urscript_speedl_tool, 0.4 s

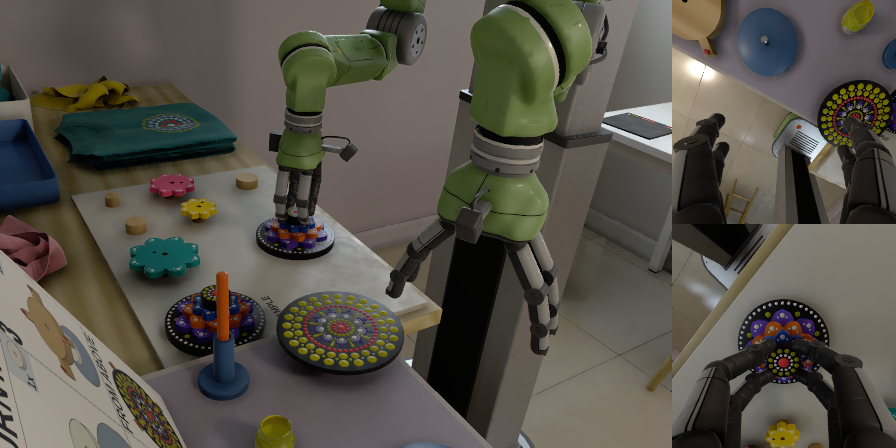R -24 494 955, 0 100 0, -22 0 -98, 16, tips 19 -16 146, 18 16 146, -18 17 146, -18 -17 146. L 163 354 514, 0 100 0, -86 0 50, 126, tips 18 74 147, 18 -74 147, -18 -74 147, -18 74 147. Base. Camera 1338, 4 47 88, 100 -8 0

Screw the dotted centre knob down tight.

speedl(in_tool([0.000, 0.002, -0.005, 0.00, 0.02, 1.44]), a=5) # right
rq_move(225) # right
set_thumb([0.002, -0.032, 0.012]) # right
set_index([-0.003, 0.050, 0.020]) # right
set_middle([-0.003, 0.050, 0.018]) # right
set_ring([-0.003, -0.048, 0.018]) # right
speedl(in_tool([0.000, 0.000, 0.000, 0.00, 0.00, 0.00]), a=5) # left
rq_move(0) # left
set_thumb([0.000, 0.000, 0.000]) # left
set_index([0.000, 0.000, 0.000]) # left
set_middle([0.000, 0.000, 0.000]) # left
set_ring([0.000, 0.000, 0.000]) # left
set_base([0.000, 0.000, 0.000])
